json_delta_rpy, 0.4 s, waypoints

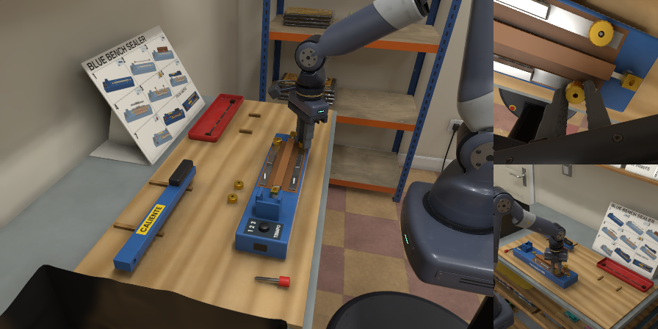R 437 -82 948, 0 0 -100, 61 -80 0, 21. Base. Camera 381 759 1408, 20 -82 -54, -97 -25 2

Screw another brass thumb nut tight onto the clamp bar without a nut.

{"arm": {"position": {"x": -0.6, "y": 0.4, "z": -0.5}, "rotation": {"roll": 0.0, "pitch": 0.0, "yaw": -36.6}, "grip": 0.11}, "base": {"forward": 0.1, "left": 0.1, "turn_left": 0.0}}
